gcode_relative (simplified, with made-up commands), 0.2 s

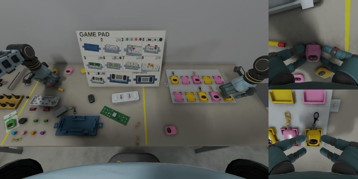R 431 -489 805, 0 0 -100, 3 -100 0, 34, tips 18 -25 109, 19 25 109, -19 24 109, -19 -25 109. L 532 485 775, -1 -1 -100, 29 96 -1, 38, tips 19 27 111, 19 -27 111, -19 -27 112, -19 27 111. Base. Head 0 56. Camera 125 0 1318, 56 0 -83, 0 -100 0

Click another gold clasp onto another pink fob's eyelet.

T1 G91 G1 X-6.6 Y21.7 Z24.5 A-0.5 B-0.6 C6.6 S28.3
T1 M100 (thumb) 0.0 5.8 0.2
T1 M100 (index) 0.0 -6.0 -1.0
T1 M100 (middle) 0.0 -6.4 -1.5
T1 M100 (ring) 0.0 5.9 -0.2
T2 G91 G1 X-0.2 Y-0.3 Z0.3
